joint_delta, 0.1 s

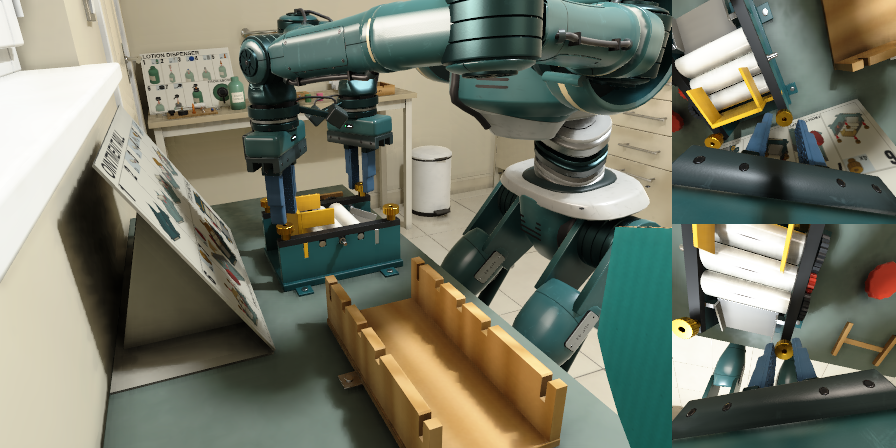R joints 95 22 -97 120 -89 83 -111, 325 -30 106, 0 0 -100, 47 -88 0, 23. L joints 99 27 -101 90 -82 83 -151, 491 96 127, 1 0 -100, 55 84 0, 33. Torso joints 301. Base. Camera 614 769 384, -26 -88 -38, -95 31 -6

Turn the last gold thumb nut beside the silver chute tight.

R502500496501499496776477 L526545508540520524550500 T503 B500500500
